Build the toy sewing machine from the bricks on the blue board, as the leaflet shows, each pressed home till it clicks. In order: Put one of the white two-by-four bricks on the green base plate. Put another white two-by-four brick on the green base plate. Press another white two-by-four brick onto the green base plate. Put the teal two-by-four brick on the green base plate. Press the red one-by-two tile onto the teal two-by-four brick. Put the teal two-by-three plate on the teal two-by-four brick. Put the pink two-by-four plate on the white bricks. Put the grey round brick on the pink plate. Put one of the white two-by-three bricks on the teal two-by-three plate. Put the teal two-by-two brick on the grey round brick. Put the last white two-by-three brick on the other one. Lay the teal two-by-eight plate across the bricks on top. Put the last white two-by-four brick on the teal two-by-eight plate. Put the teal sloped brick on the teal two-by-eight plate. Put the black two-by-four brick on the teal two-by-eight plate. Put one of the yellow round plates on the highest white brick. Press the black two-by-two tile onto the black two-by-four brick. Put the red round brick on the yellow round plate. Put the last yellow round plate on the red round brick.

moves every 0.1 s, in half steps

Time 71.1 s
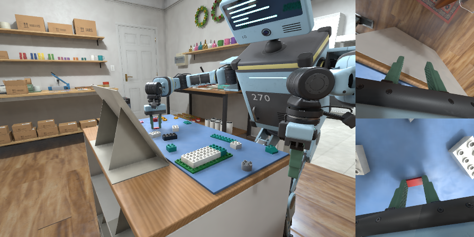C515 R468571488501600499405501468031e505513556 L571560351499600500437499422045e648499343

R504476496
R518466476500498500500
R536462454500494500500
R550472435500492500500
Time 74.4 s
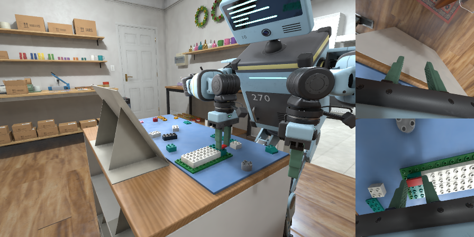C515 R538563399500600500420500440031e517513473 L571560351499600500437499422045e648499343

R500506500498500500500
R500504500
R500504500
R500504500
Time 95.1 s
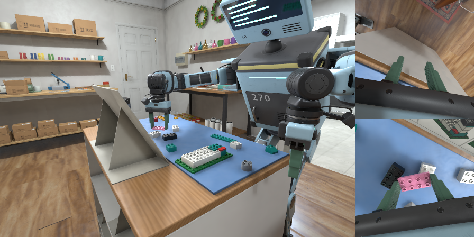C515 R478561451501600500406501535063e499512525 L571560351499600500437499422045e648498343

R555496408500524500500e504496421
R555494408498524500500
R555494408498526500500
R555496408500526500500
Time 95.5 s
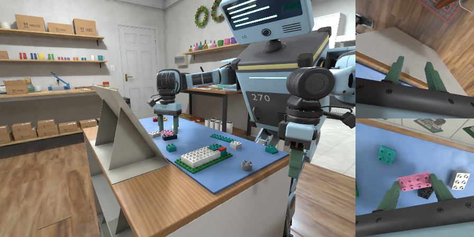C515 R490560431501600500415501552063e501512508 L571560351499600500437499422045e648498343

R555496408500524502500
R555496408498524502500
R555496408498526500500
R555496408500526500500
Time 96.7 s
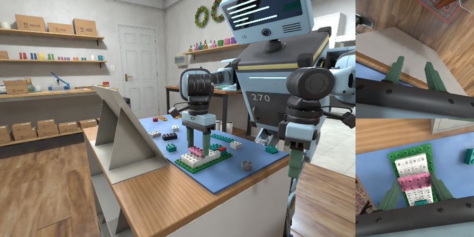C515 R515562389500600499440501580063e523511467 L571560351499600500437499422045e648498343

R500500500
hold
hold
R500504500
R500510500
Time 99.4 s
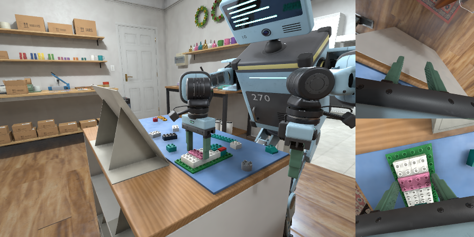C515 R515564389500600499440501580069e523512467 L571560351499600500437499422045e648498343

R495466527500492500500 L493500511
R487464554500484500477 L482498522
R480478578500474498500 L464496544500500498500
R477494595502468498500 L448496564
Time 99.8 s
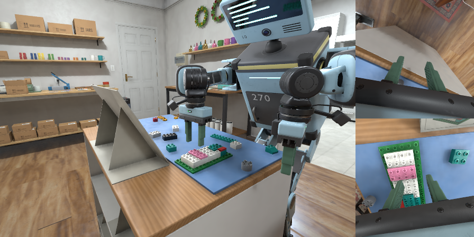C515 R513557399500600499431501572046e514510477 L567559356499600500437499422045e644498344

R476504603502466498500 L437496577500498498500
R478506603500464500500 L438498579e424494524
R478506603500464500500 L445502570e432492525
R478506603502464498500 L457506553
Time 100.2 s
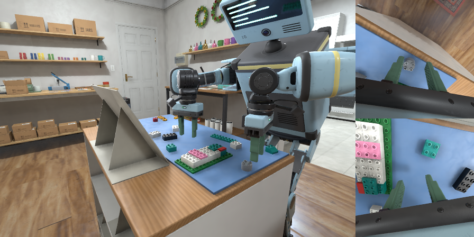C515 R508558421500600499415501552046e503512499 L555559372500600500438500422045e627497348

R478506603502464498500 L475512531
R476506603502464498500 L489516513
R478504603502466500500 L498512502
R478504603500466500500 L500506500502500500500
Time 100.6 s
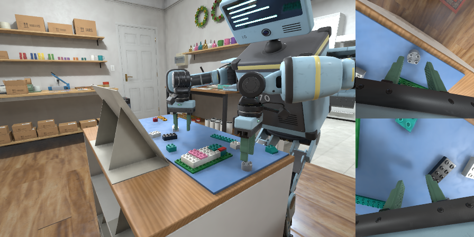C515 R503559443501600499404501528046e499513520 L551562376500600500438500422045e623499350

R478504603500466498500
R476506601502466498500
R478504599502466500500
R479504593500468500500
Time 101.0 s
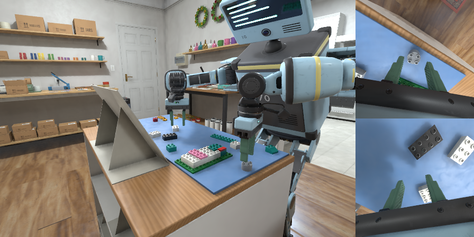C515 R498560465501600499400501503046e501512542 L551562376501600501438501422045e623499350

R482510578500476498500
R486514560502484498500e518492557
R493516535502492500500e511494533
R497518514e506500516
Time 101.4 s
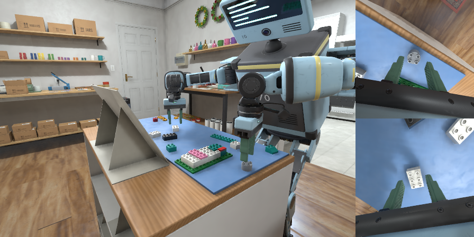C515 R495563478501600500401501489046e504511555 L551562376500600501438501422045e623499350

hold
R498504500
hold
hold
L502512502500502500500
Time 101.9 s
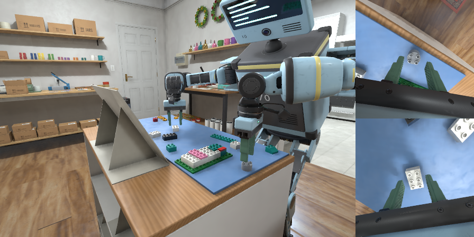C515 R495564479501600500401501489046e505511555 L551562376501600501438501422045e623499350

L504526504
L504532504
L502528500
L500520500
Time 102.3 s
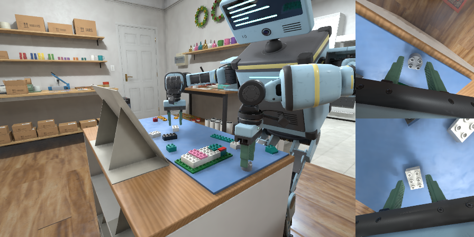C515 R495564479501600500401501490046e505511555 L552568377501600501437501422045e623502350

L500512500
L500506500
hold
hold
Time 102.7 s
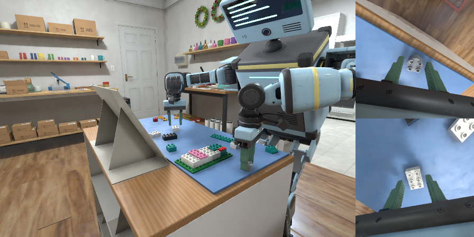C515 R495564479501600500401501490046e505511555 L552569376500600501437501422045e623502350

L500500500500500500460
L500500500500500500460
L500500500500500500460
L500500500500500500469
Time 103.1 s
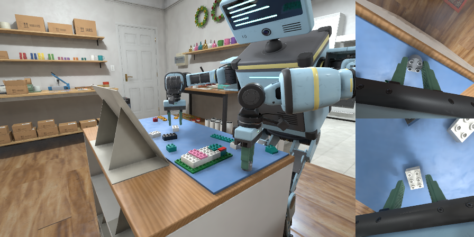C515 R495564479501600500401501490046e505511555 L552569376500600501437501422030e623502350

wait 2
L500494500
L500486500
L490472505500502500500
L473460511500506500500
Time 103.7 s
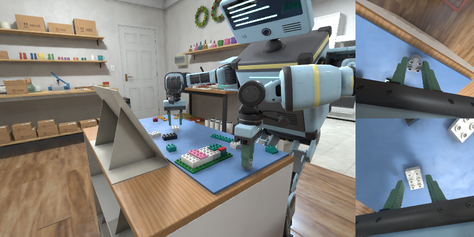C515 R495564479501600500401501490046e505511555 L551566377500600501437501422030e623501351

L447456517500512500500
L428466525500516500500
L415474531498516500500
L411478531498516500500
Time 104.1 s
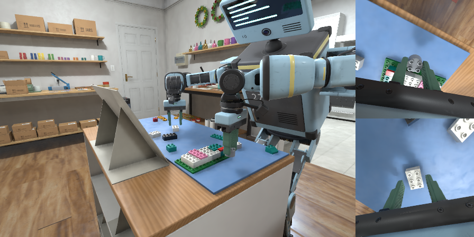C515 R495564479501600500401501490046e505511555 L537559382501600500429501429030e610498358

L413482531500518500500
L419488530500518500500
L430494525498514502500
L444504520498508502500
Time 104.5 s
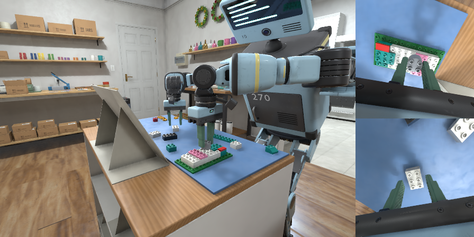C515 R495564479501600500401501490046e505511555 L520556388502600500421501438030e595498373

L463512512
L482516506
L496512500
L500506500
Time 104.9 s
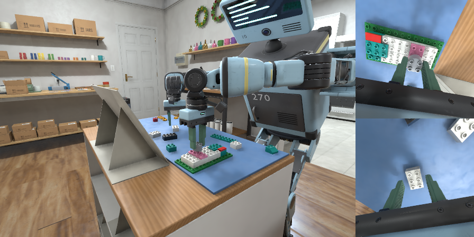C515 R495564479501600500401501490046e505511555 L515558390501600500420501439030e590500378

hold
hold
L500506500500502500500
L500510500500504502500
L500508500
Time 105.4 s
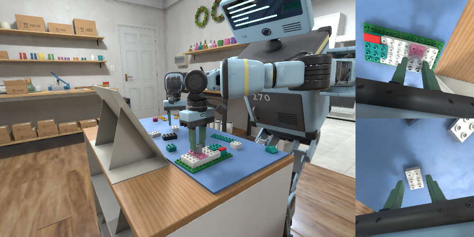C515 R495564479501600500401501490046e505511555 L515560390500600500420500440030e591501378

L500506498
L500506500
L500508500
L500512500
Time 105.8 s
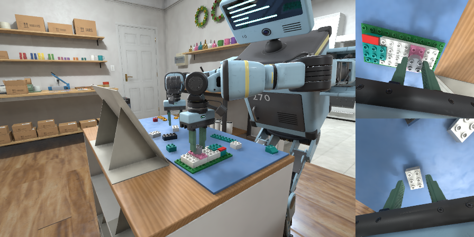C515 R495564479501600500401501490046e505511555 L515560390500600500420500441030e591501378

L500518500
L500522500
L500522500
L502522502
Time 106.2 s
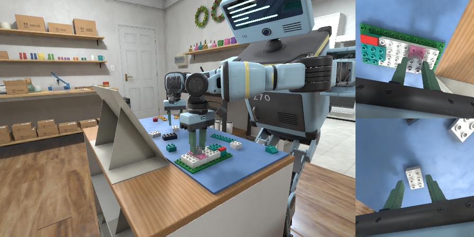C515 R495564479501600500401501490046e505511555 L515561390500600500420500441030e591502378

hold
hold
R498510500500498500500 L502512502
R498518502 L502504502
R498522502 L502502502
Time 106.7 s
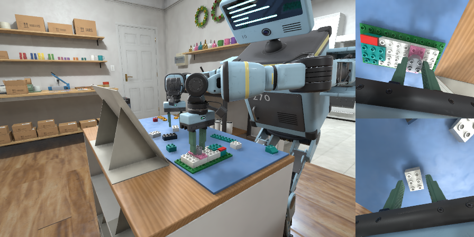C515 R495567479501600500401501489046e505512555 L515561390500600500420500441030e591502378

R500518502 L502500502502500498510
R502514500 L500500500502500498507
R500508500 L500500500500500500500
hold
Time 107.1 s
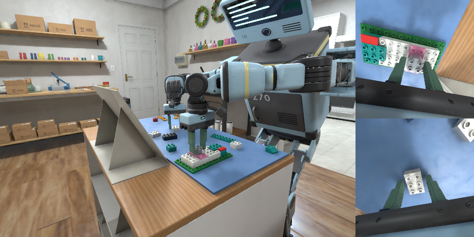C515 R495569479501600500401501489046e505513556 L515561390500600500420500441037e591502378

hold
R500500500
R500500500500500500460
R500500500500500500460
R500500500500500500460
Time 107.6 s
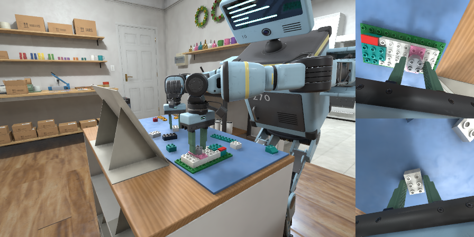C515 R495569479501600500401501489031e505513556 L515561390500600500420500441037e591502378

R500500500500500500469
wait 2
L500492500
L500480500
R500494500 L514468499
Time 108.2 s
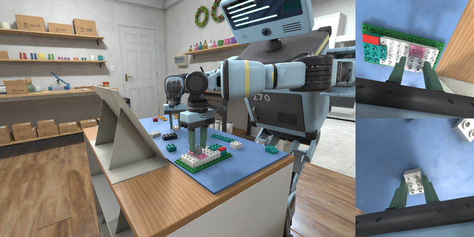C515 R495569479501600500401501489030e505513556 L515559390500600500420500441037e591501378

R500482500 L538458494
R507470487500504500500 L565464489500498500509
R518462464500514500500 L591484489500496500500e571478425
R530468439500524500500 L605500487
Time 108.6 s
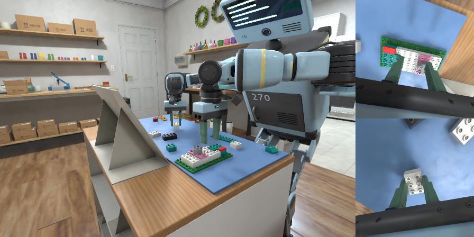C515 R497564476501600500400501493030e504512553 L528553388500600500420499440046e601496366

R538478422500530500500e478502422 L609504485502496498500
R542488415502534500500e479500414 L607504485502496498500
R544492413500536502500 L609506487502496498500
R544492413500536502500 L609506487502496498500
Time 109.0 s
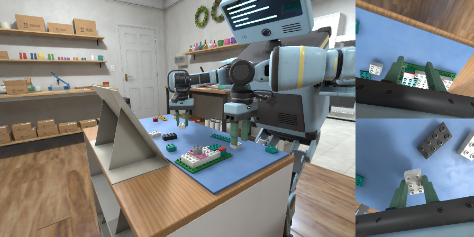C515 R505560458501600500402501518030e500513535 L551554385500600500422500438046e620495352

R544490413498534500500 L607504487500496498500
R544490413498534500500 L607504487500496498500
R544492413500536500500 L605506487502496498500
R544492413500536500500 L593508489e588502479
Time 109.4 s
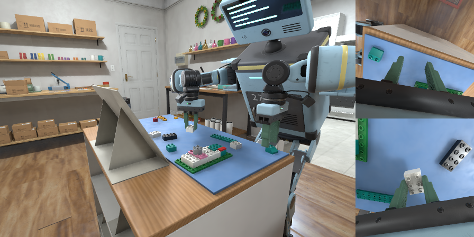C515 R515558440501600500410501543030e500514515 L573554383500600500424500436046e641496344

R542492413500534500500 L577512490500498498500e573500487
R542490415500534502500 L554516493
R542490413500536502500 L528518497
R542492413498536500500 L510516499
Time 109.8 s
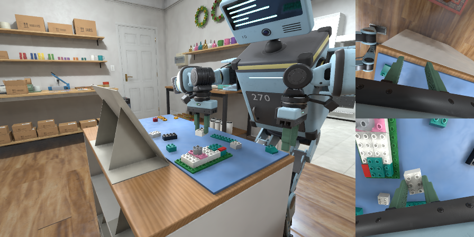C515 R524556421500600501424500565030e505513495 L586557381500600500424500435046e652497343

R542492415498534500500
R537496426498528502500
R532504438498520502500
R520512460498510500500
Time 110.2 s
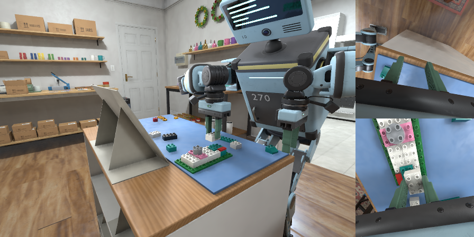C515 R532556405500600500439500579030e513512479 L586558381501600500424501435046e652497343

R508516481
R502514496
R500508500500500500500
hold
